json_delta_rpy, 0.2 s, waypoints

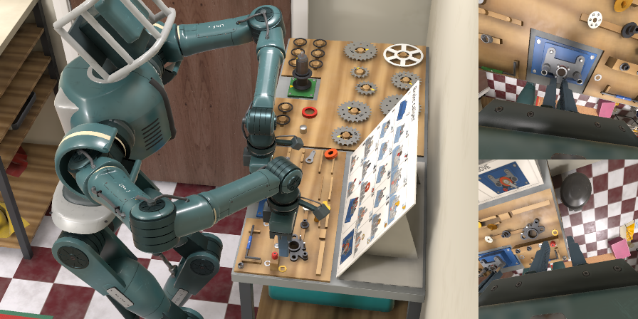R 464 -241 108, 1 0 -100, -4 -100 0, 34. L 376 -6 50, -1 1 -100, 3 -100 -1, 9. Base. Camera 630 -1411 1428, -16 73 -67, 98 17 -5

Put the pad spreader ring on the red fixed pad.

{"right": {"position": {"x": 7.3, "y": 24.8, "z": -3.9}, "rotation": {"roll": 0.7, "pitch": -1.2, "yaw": -18.7}, "grip": 0.38}, "left": {"position": {"x": 0.5, "y": 0.1, "z": 5.0}, "rotation": {"roll": 0.0, "pitch": 0.0, "yaw": -0.2}, "grip": 0.18}}
